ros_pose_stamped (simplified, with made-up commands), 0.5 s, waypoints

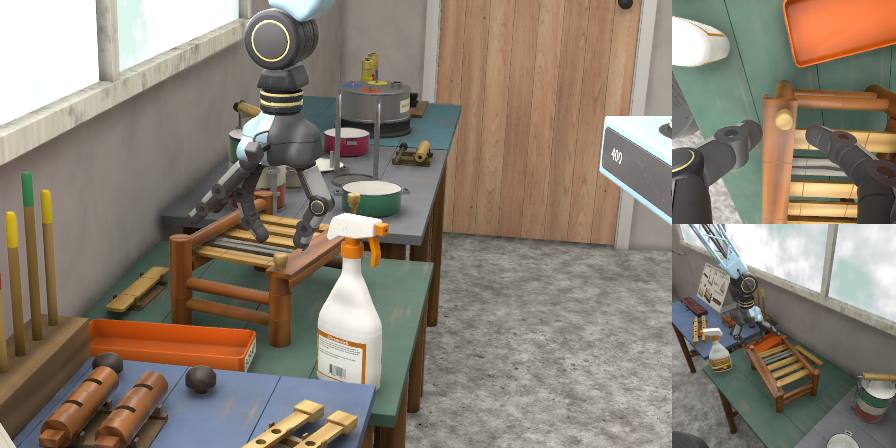R 602 -207 177, 0 -1 -100, 86 -51 0, 40, tips 0 -33 176, 30 124 157, 0 31 178, -30 125 157. Camera 699 1229 654, -12 -94 -31, -99 11 3
pose: {position: {x: 0.6022, y: -0.2073, z: 0.1768}, orientation: {x: 0.868, y: 0.497, z: -0.004, w: 0.001}}
gripper: {position: 0.0402}
thumb: {thumb_x: 0.0000, thumb_y: -0.0326, thumb_z: 0.1756}
index: {index_x: 0.0303, index_y: 0.1244, index_z: 0.1573}
middle: {middle_x: 0.0000, middle_y: 0.0309, middle_z: 0.1776}
ring: {ring_x: -0.0303, ring_y: 0.1247, ring_z: 0.1568}

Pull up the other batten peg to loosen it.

pose: {position: {x: 0.6031, y: -0.2068, z: 0.1486}, orientation: {x: 0.865, y: 0.501, z: 0.000, w: -0.003}}
gripper: {position: 0.0244}
thumb: {thumb_x: 0.0000, thumb_y: -0.0251, thumb_z: 0.1745}
index: {index_x: 0.0303, index_y: 0.1243, index_z: 0.1574}
middle: {middle_x: 0.0000, middle_y: 0.0212, middle_z: 0.1766}
ring: {ring_x: -0.0303, ring_y: 0.1226, ring_z: 0.1578}
